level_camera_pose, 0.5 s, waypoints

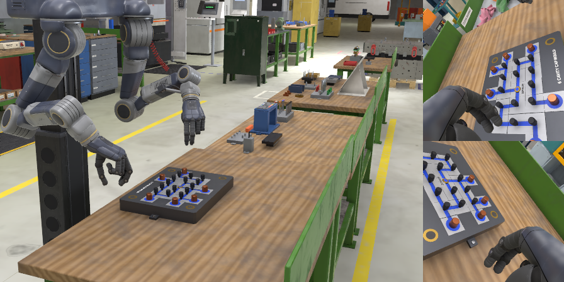R -271 507 1361, 0 100 0, 99 -1 15, 29, tips 15 25 124, 24 69 126, 6 69 125, -10 40 66, -21 39 59. L -71 481 1714, 1 100 -1, -16 1 99, 30, tips 15 -24 124, 24 -69 125, 6 -69 125, -10 -40 66, -21 -39 60. Base. Camera 640, 1 27 96, 100 -2 0
R432627590500600500599499515029t500500500i500500500m500500500r500500500l500500500 L482620678501600499484501599030t500500500i500500500m500500500r500500500l500500500 B500500500

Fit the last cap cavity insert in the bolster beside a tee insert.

R432627590501600500599499515030 L483619686500600500485500599030m500501500
